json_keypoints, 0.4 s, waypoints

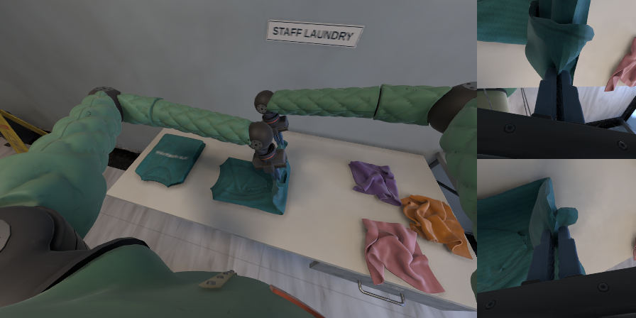R 739 1 1035, 1 -43 -91, 4 -90 43, 6. L 545 -12 1037, 1 -42 -91, 5 -91 42, 4. Base. Head 16 49. Camera 141 23 1586, 62 18 -76, 28 -96 0
{"right": {"points": [737.2, 52.0, 1144.0, 738.3, 12.9, 1029.7, 739.5, -11.0, 1041.0]}, "left": {"points": [543.3, 38.1, 1145.5, 545.7, -23.1, 1041.6, 544.5, -1.8, 1031.7]}, "base": [0.0, 0.0, 0.000], "head": [0.285, 0.858]}

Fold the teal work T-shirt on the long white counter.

{"right": {"points": [734.7, 105.3, 1114.3, 736.6, 57.2, 1003.5, 737.9, 33.7, 1017.1]}, "left": {"points": [539.6, 91.7, 1115.4, 542.9, 22.8, 1016.6, 541.8, 41.3, 1006.0]}, "base": [0.0, -0.1, 0.000]}
